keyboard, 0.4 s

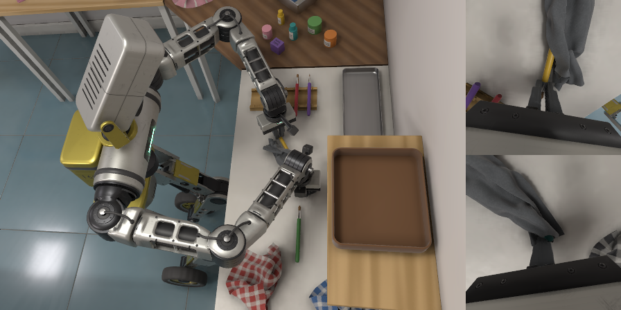R 4 1208 484, 4 100 1, 99 -3 -11, 0. L -58 1197 691, 0 100 0, -93 0 -37, 9. Base. Camera 1222, -15 88 46, 98 17 0

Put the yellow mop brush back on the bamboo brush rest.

R> z2 L> a6 r2 w14 x2
